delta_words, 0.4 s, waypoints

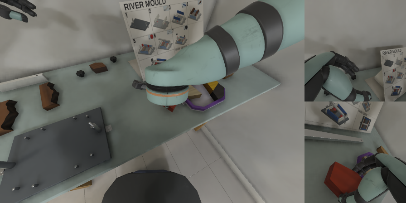R 73 309 221, 0 100 0, 58 0 82, 48, tips 13 9 105, 18 68 105, 3 70 105. L -250 66 259, 76 57 30, 36 0 -93, 45, tips 13 -10 104, 17 -68 105, 3 -69 105. Base. Camera 367, 1 82 57, 100 -1 0

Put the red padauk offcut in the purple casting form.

R right 96 up 33 away 69 ccw 27 close 15t501518498i499489498m500492499 L right 1 tipaway 0 close 1t500500500i500500500m500500500 B500500500
